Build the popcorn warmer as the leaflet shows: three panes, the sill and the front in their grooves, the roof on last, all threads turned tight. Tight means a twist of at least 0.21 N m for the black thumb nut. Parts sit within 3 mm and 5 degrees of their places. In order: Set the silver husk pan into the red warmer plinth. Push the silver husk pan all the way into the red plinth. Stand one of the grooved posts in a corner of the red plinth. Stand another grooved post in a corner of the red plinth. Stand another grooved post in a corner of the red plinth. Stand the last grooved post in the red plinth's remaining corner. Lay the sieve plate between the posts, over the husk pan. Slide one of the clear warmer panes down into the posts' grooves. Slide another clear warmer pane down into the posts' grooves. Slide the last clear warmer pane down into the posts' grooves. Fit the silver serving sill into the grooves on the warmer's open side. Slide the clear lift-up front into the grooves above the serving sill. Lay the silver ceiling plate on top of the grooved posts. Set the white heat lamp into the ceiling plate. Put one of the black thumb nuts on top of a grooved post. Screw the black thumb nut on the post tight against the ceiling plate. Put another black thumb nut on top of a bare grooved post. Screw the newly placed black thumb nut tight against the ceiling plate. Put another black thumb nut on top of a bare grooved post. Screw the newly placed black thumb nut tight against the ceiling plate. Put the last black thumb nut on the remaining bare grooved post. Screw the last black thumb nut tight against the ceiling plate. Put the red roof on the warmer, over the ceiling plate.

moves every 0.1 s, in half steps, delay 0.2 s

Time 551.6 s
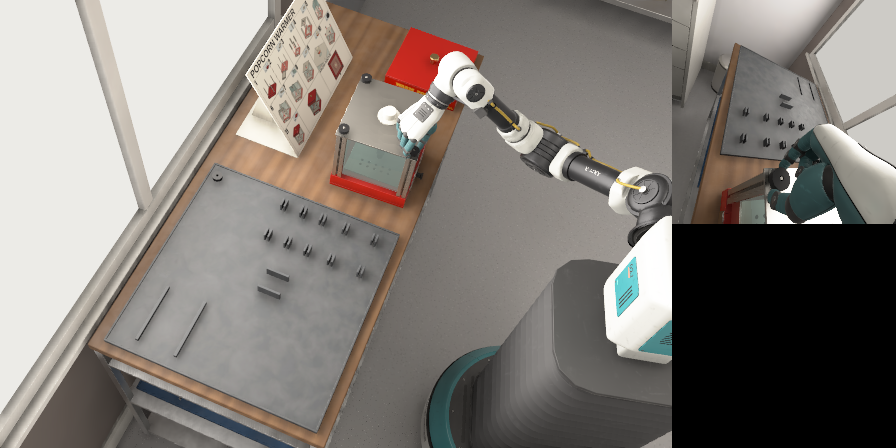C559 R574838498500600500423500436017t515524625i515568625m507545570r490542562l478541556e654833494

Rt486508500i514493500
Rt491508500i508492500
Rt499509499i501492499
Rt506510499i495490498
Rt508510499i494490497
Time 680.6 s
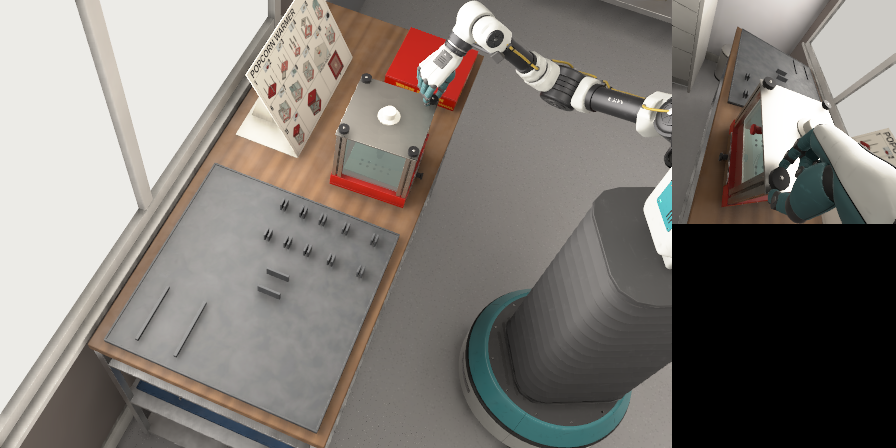C559 R590839540500600500423500437017t514525625i515569625m507544570r490541562l479541556e674830544

Rt487508499i513493499
Rt495509499i505491499
Rt505512499i497488498
Rt511515498i492485496
Rt514510499
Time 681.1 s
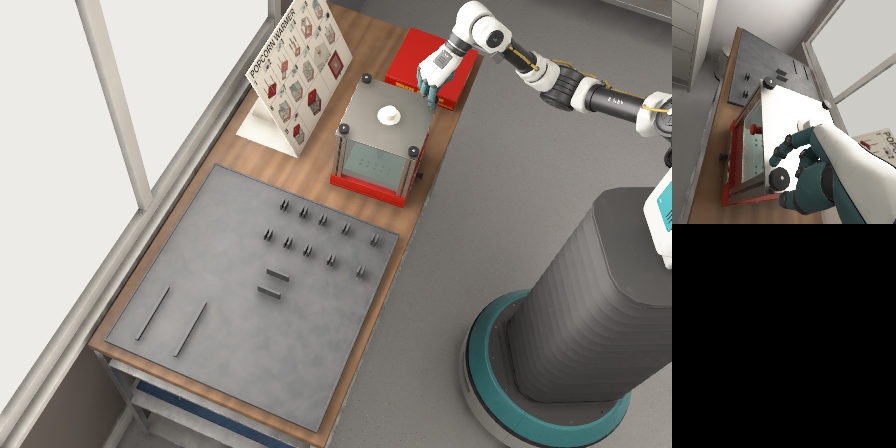C559 R590839540500600500423500437005t499533624i531560625m507544570r490541562l479541556e674830544

Ri494489496
Ri494489496
Rt513510497i493489495
Rt514511497i493489495
Rt514513496i493488495
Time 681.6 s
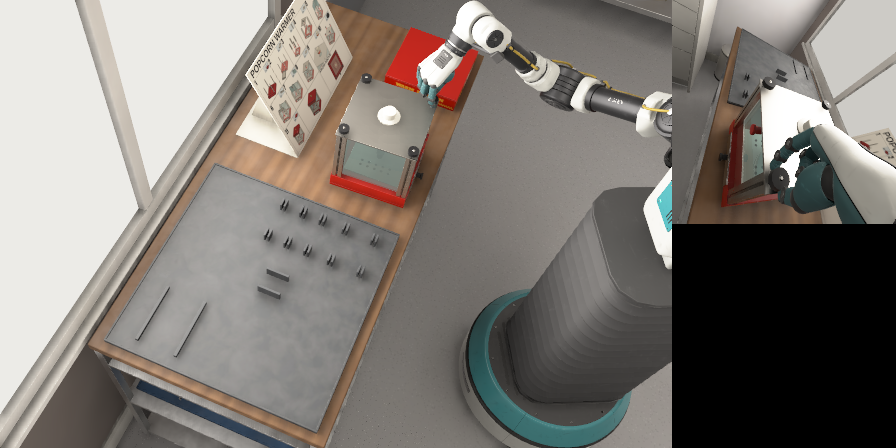C559 R590839540500600500423500436005t503532625i527560625m507544570r490541562l479541556e674830544

Rt514514496
Rt513516495i496486495
Ri497486495
Rt505501499i496501499
Rt503498500i498503500
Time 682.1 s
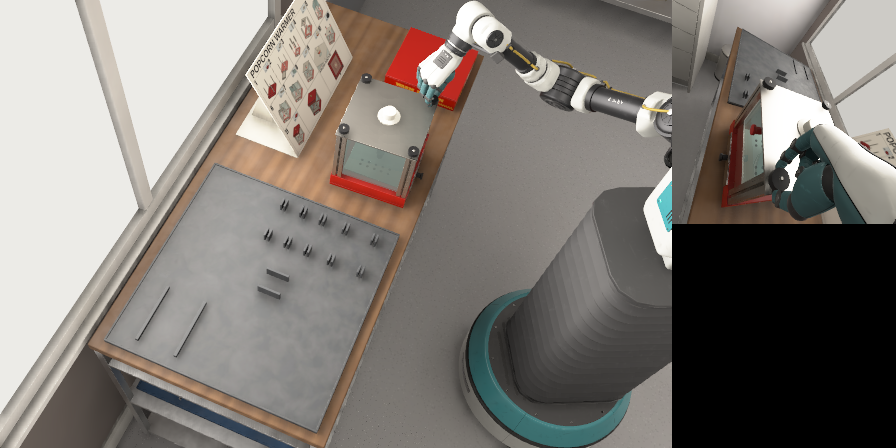C559 R589839540500600500423500436012t511528625i518564626m507544570r490541562l479541556e674830544

Rt502496500i500504500
Rt499497500i502503500
Rt493500500i508500500
Rt487504500i513496500
Rt485508500i513493500
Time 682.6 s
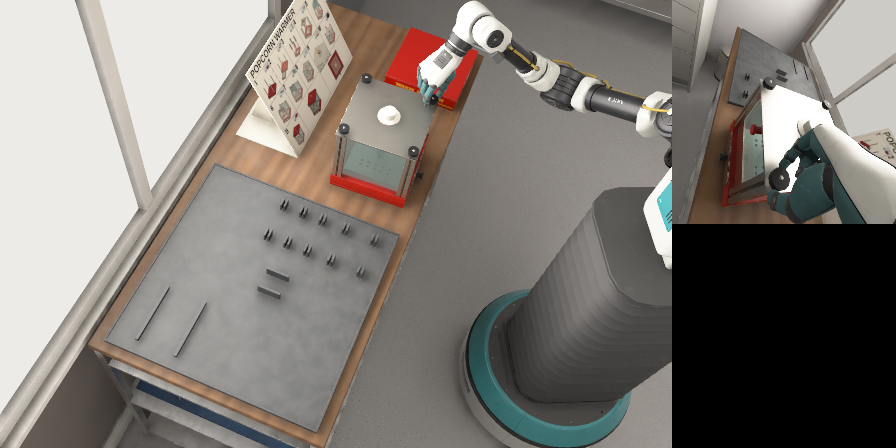C559 R590839540500600500423500436018t514524625i517569625m507544570r490541562l479541556e674830544

Rt491509499i508492499
Rt501511499i500490498
Rt509514498i494487496
Rt512514498i492485496
Rt513510499i493489496
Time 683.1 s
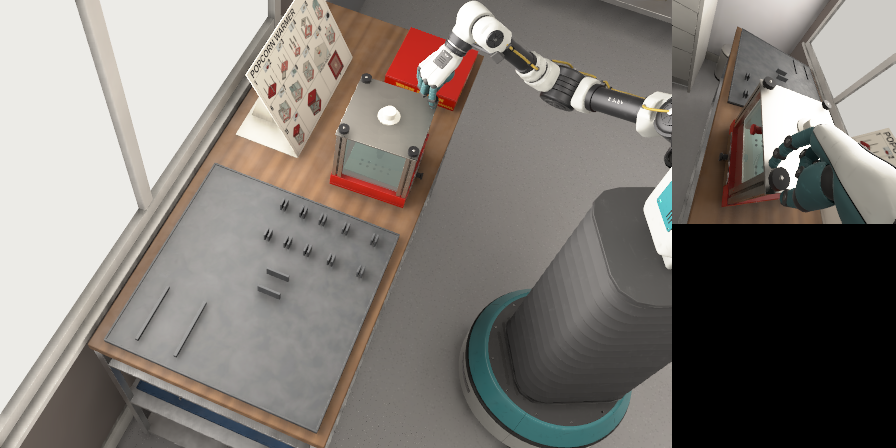C559 R590839540500600500423500437003t500534624i530559625m507544570r490541562l479541556e674830544

Rt514509499
Rt514510498i494489495
Rt514511497i494488495
Rt514512496i493488495
Rt515514496
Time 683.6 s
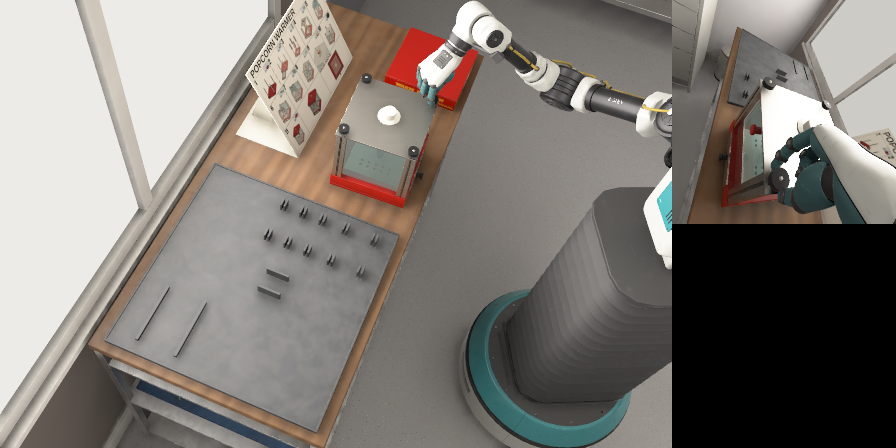C559 R589839540500600500423500436006t503532625i526561625m507544570r490541562l479541556e674830544

Ri495486495
Rt511516495i497485495
Ri498485495
Rt502499499i497502499
Rt500496500i499505500
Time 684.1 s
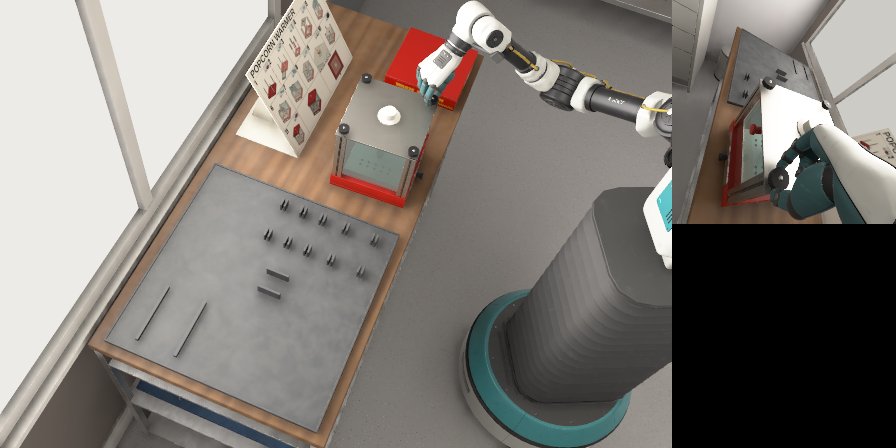C559 R589839540500600500423500436011t514528625i517564626m507544570r490541562l479541556e674830544

Ri501505500
Rt495498500i506502500
Rt488502500i511498500
Rt485506500i514494500
Rt488508500i511492500
